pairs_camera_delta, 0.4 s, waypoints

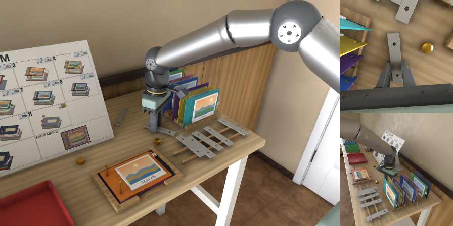R -45 40 905, -5 84 53, -41 47 -78, 21. Camera 536, 6 -84 -53

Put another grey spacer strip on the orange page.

position x=-10 y=-30 z=-57 rotation rx=+0.6 ry=+3.1 rz=+1.9 grip=-5
